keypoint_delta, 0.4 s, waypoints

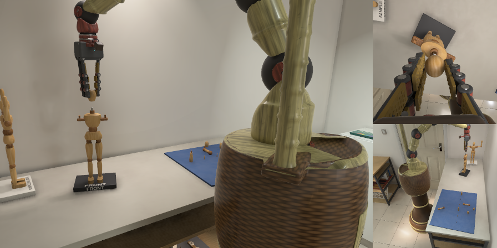R -352 140 1050, 1 100 1, 70 -1 71, 30. Base. Camera 1341, 1 24 97, 100 -3 0

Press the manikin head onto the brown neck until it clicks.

R500505501521499521479500478 B500500500
